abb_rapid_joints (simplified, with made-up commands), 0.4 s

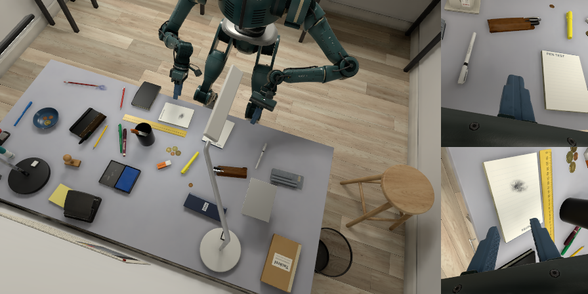R joints 16 28 -27 125 15 -96 122, 458 -193 79, 56 0 -83, 82 8 56, 42. L joints 50 58 -76 127 13 -62 -109, 484 181 98, 78 -15 -61, -19 -98 -1, 0. Torso joints 331. Base. Camera 1111 180 1111, -41 -9 -91, -32 95 5
T_ROB_R: MoveAbsJ [16.3,28.3,-26.5,125.5,15.4,-95.7,122.0], v10, fine, tool0;
T_ROB_R: g_MoveTo 42.5;
T_ROB_L: MoveAbsJ [50.4,57.9,-76.1,127.3,12.8,-62.1,-108.9], v10, fine, tool0;
T_ROB_L: g_MoveTo 0.0;
Set_torso [330.8];
Set_base [0.0,0.0,0.0];

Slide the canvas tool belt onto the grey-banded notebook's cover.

Set_base [15.7,71.7,0.0];
